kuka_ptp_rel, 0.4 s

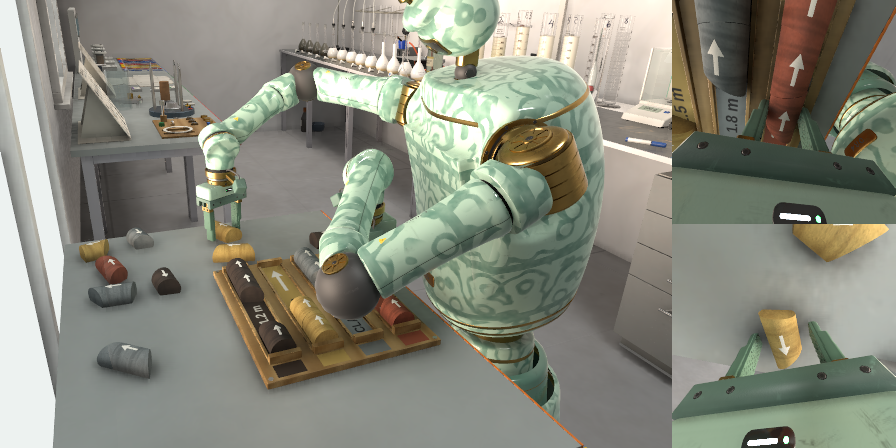R joints 115 48 -121 93 -106 78 -111, 558 -298 19, 0 0 -100, 75 66 1, 66. L joints 76 8 -85 128 119 -138 -91, 296 -6 31, 0 0 -100, -98 -20 0, 41. Torso joints 197. Base. Camera 544 888 526, -19 -90 -39, -98 20 2

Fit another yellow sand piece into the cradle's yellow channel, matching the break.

R: PTP_REL {A1 -0.13, A2 0.11, A3 0.01, A4 0.25, A5 -0.34, A6 -0.47, A7 0.47}
R: GRIP(32.9)
L: PTP_REL {A1 0.50, A2 -0.08, A3 -0.74, A4 -0.07, A5 -0.93, A6 0.97, A7 -0.42}
L: GRIP(56.0)
